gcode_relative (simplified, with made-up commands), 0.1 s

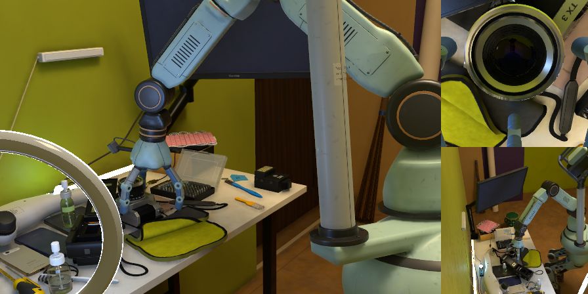R 338 430 53, 10 11 -99, 54 -84 -4, 127, tips 0 -72 147, 62 35 147, -62 35 147. Camera -707 589 466, 92 -30 -27, -32 -95 -3

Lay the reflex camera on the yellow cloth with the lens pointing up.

G91 G1 X1.5 Y1.2 Z-5.7 A0.0 B0.0 C0.0 S126.4
